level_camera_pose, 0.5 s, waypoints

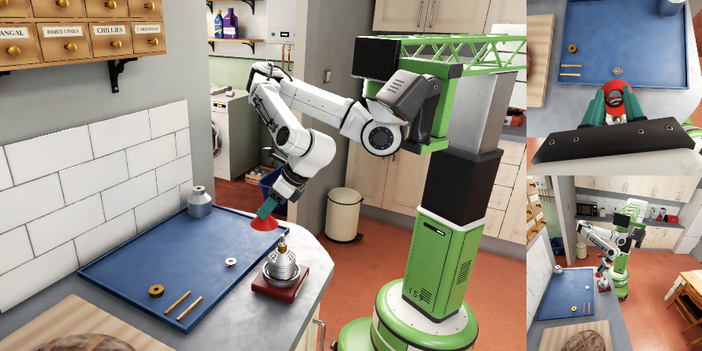R 9 471 858, -52 84 17, 32 0 95, 32. Base. Camera 689, 0 40 92, 100 -1 0
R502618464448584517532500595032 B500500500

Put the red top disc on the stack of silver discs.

R514629458448584517532500595001
